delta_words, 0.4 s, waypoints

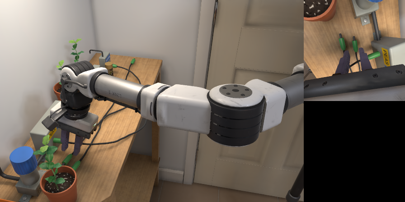R -219 581 557, -23 97 -8, -94 -20 29, 25. Camera 626, 0 60 80, 100 0 0

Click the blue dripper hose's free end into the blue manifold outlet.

R left 12 down 30 near 4 tipnear 1 cw 4
